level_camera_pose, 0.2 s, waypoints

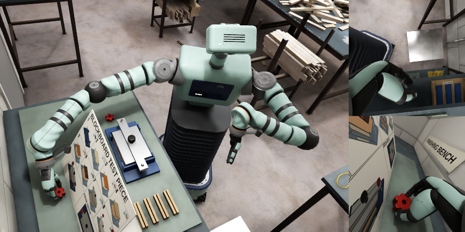R -298 977 447, 25 97 -6, 6 -7 -100, 16, tips 13 19 104, 13 59 105, 5 38 53. L 352 882 581, -27 52 -81, -25 -85 -46, 13, tips 13 -26 104, 18 -52 105, 4 -52 105. Base. Camera 1830, 10 74 67, 99 -14 0
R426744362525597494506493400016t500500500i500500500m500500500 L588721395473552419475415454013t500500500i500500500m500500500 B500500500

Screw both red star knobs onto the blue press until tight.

R426742362525597494506493400001t501516496i502484496
